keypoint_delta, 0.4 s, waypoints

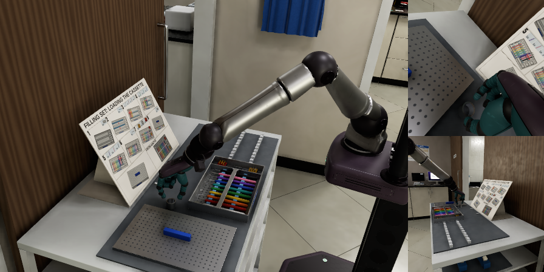R -64 734 947, 0 100 0, -100 0 6, 20, tips 15 22 124, 15 72 126, 6 43 74, -10 41 66, -22 39 60. Base. Camera 1646, 2 48 88, 100 -5 0

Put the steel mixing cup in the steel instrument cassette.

R501513501502501500493500500t500498500i500502499m500500500r500500500l500500500 B500500500
